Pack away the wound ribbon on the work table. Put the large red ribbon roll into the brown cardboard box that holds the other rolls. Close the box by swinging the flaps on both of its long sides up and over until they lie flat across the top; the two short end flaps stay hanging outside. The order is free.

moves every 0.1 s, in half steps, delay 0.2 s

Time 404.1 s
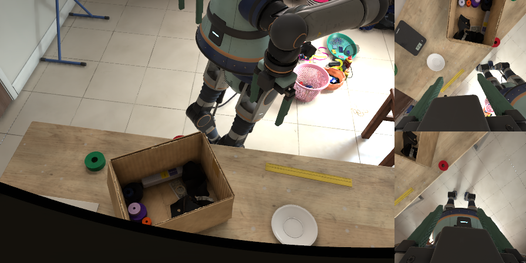C555 R503656474500600499440501580080e466608535 L552658380500600500439500580080e607612423

hold
L503502500
L507506498500498500500
L517514497501494501500
L528524497503492500500e530526493
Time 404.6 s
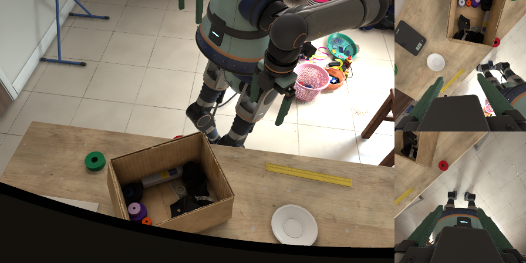C555 R503656474500600499440501580080e466608535 L552658380500600500439500580080e608612423

L535534498504492501500e538538490
L538544501506490503500e544548490
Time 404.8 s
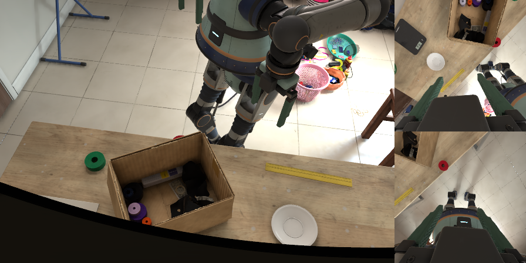C555 R503656474500600499440501580080e466608535 L554660380500600500438500578080e609613422

L535556504506490503500e545560485
L527566510506490503500e542570483
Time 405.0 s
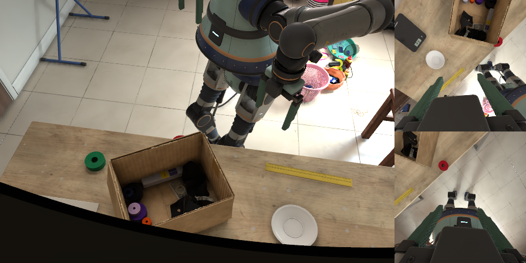C555 R503656474500600499440501580080e466608535 L559664380499600502435497576080e616620421

L514574514506494503500e535580478
L497576520504498504500e525590474
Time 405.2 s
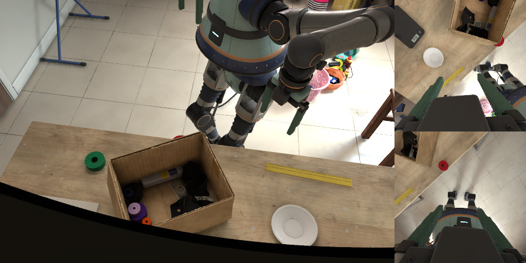C555 R503656474500600499440501580080e466608535 L562671380497600504432495573080e621628419

L478574526503502506500e512596470
L458568532500506506500e495594468
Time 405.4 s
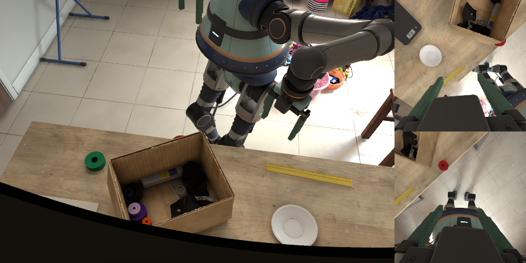C555 R503656474500600499440501580080e466608535 L563680382496600506430492571080e624638416

L440560536496510507500e477592464
L426548542492514509500e464588465
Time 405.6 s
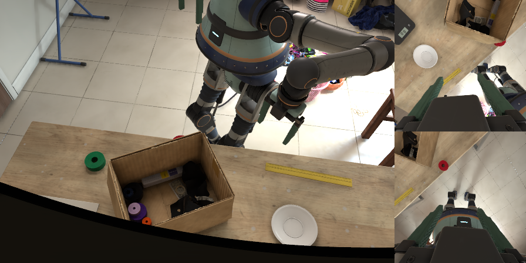C555 R503656474500600499440501580080e466608535 L560688385493600507432490572080e624649413

Re500500500 L417532545490516510500e450578465
L410520546487518513500e443566467
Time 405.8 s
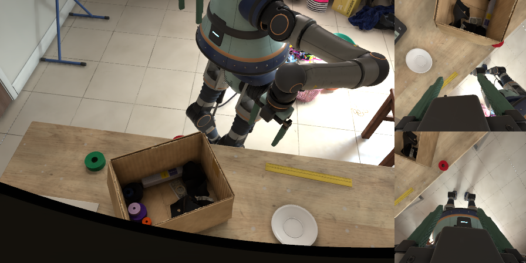C555 R503656474500600499440501580080e466608535 L552694389491599505435490575080e620658409

L410504546483518514500e439550471
L414496551483518514500e433540474
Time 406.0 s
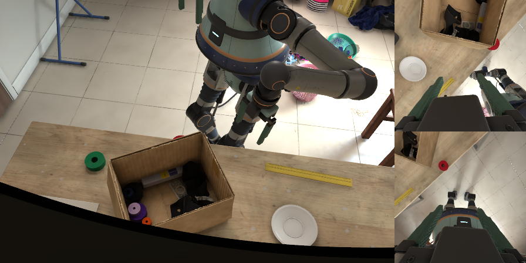C555 R503656474500600499440501580080e466608535 L545697393488599503439491579080e617663407

L424488546483516514500e435528478
L435484540485514516500e442518485
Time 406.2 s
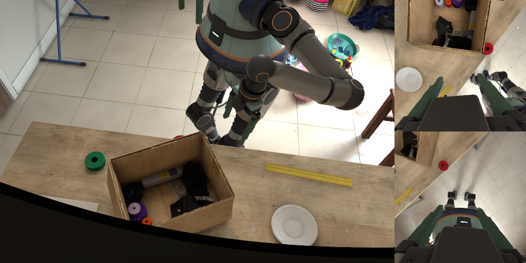C555 R503656474500600499440501580080e466608535 L533697399482598496446494584080e606670402

L448482536487512513500e456510488
L462486530490510510500
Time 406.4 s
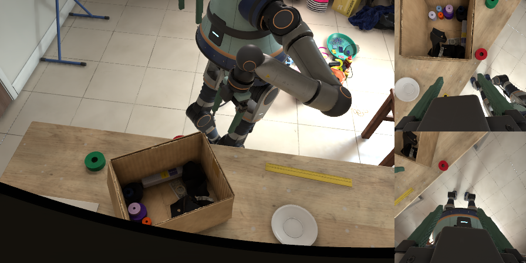C555 R503656474500600499440500580080e466608535 L525696404476597490452497588080e600673400

L475490520493506507500
L487494510
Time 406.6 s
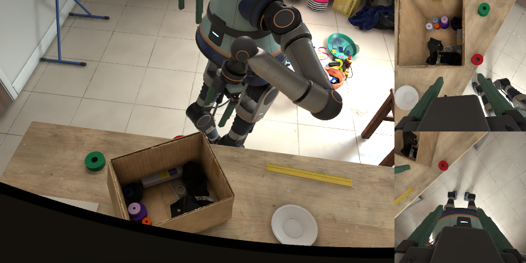C555 R503656474500600499440501580080e466608535 L521694407473595488455499589080e597673399

hold
hold
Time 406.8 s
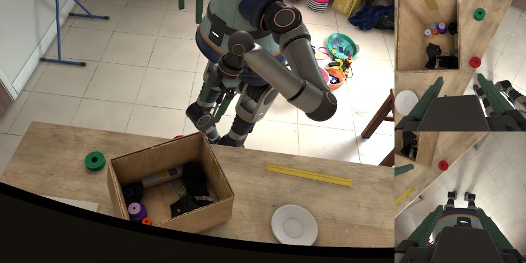C555 R503656474500600499440501580080e466608535 L518693409470594485457500590080e594674399

L478528523e489500497
L457556547e465514496
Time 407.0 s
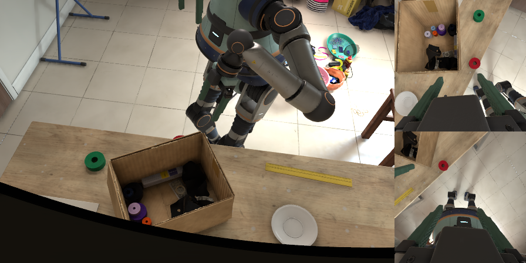C555 R503656474500600499440501580080e466608535 L517693410469594485457500590080e593674399

L450566554
L451568553
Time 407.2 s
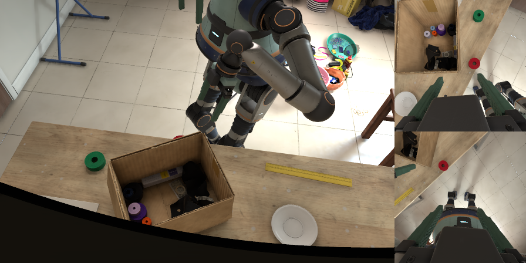C555 R503656474500600499440501580080e466608535 L515695411469594486457500590080e592674398

L455570546500502503500
L462574536
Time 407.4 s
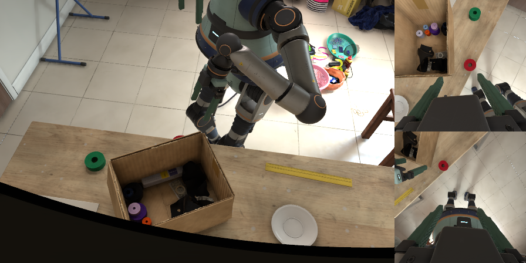C555 R503656474500600499440501580080e466608535 L510703417470594485457500590080e586677398

L469580523
L472586514
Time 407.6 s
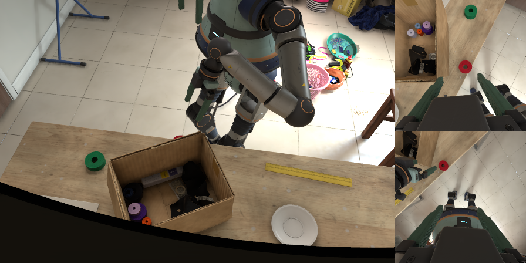C555 R503656474500600499440501580080e466608535 L504712423469594485458500591080e579684400

L477590503
L482594493
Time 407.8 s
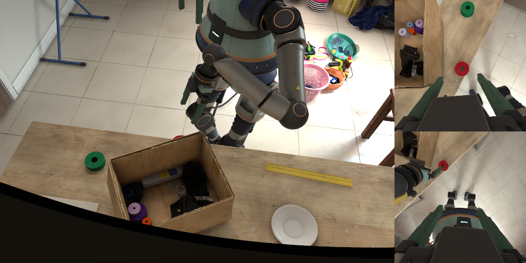C555 R503656474500600499440501580080e466608535 L500722426469594485458500591080e578689401

L484596487
L486588489501500501500
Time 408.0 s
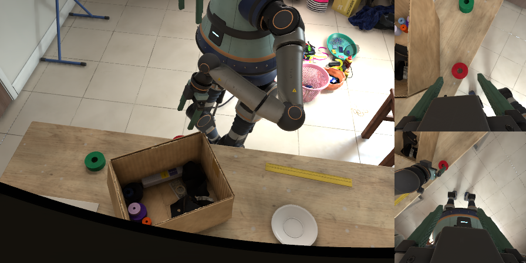C555 R503656474500600499440501580080e466608535 L498729426469594485458500591080e578691402

L491554494
L499518499
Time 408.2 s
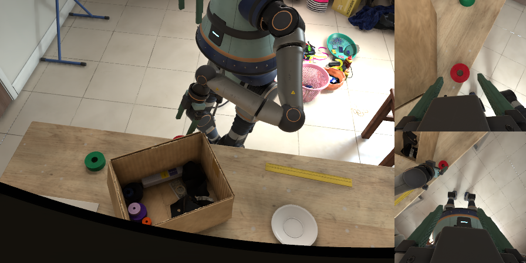C555 R503656474500600499440501580080e466608535 L496743424469594486458500591080e580696405

hold
hold
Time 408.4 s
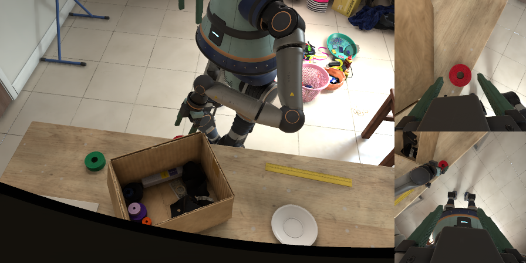C555 R503656474500600499440501580080e466608535 L495747424468594486458499591080e580697405

L499532499
L496564496499500499500
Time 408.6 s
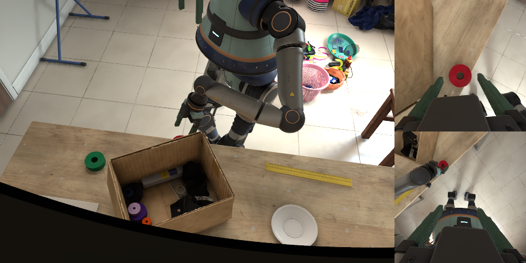C555 R503656474500600499440501580080e466608535 L496747424468594486458499591080e580697405

L494562494
L496546496
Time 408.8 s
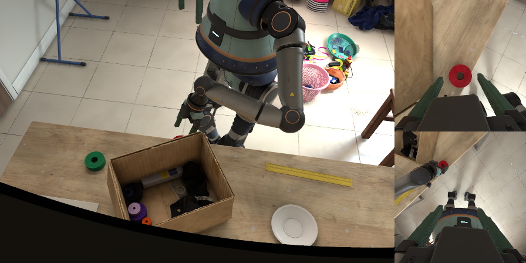C555 R503656474500600499440501580080e466608535 L495752423469594486458500591080e581699407

L494538497
L494534497
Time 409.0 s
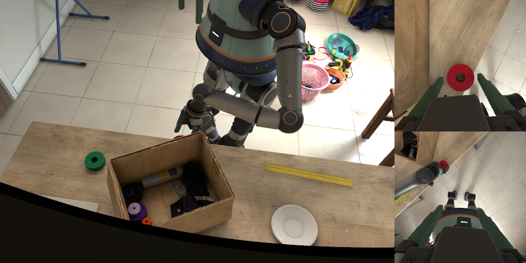C555 R503656474500600499440501580080e466608535 L495758423469594485458500591080e580701408

L496520499
hold
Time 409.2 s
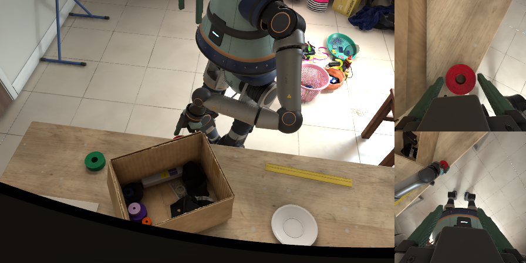C555 R503656474500600499440501580080e466608535 L494762423469594485458500591080e580702409

hold
L503500500500498500482
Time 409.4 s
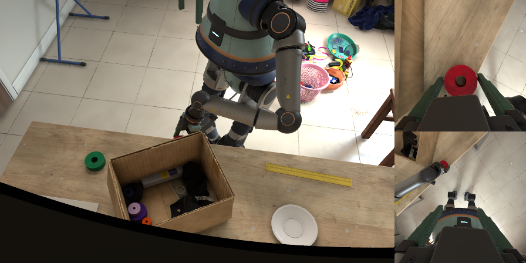C555 R503656474500600499440501580080e466608535 L494764422469594485458500591080e580703409

hold
L500500500
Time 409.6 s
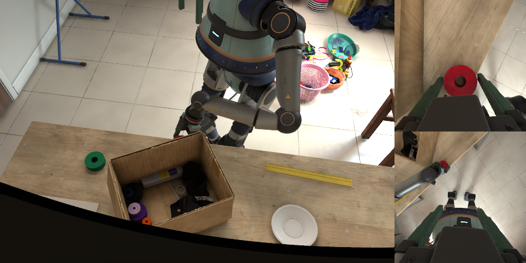C555 R503656474500600499440501580080e466608535 L494764422469594485458500591080e580703409

hold
hold
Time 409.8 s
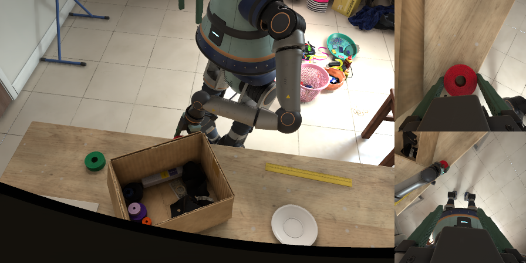C555 R503656474500600499440501580080e466608535 L494764422469594485457500590071e580703409

hold
L497456497501502499500
L496412496
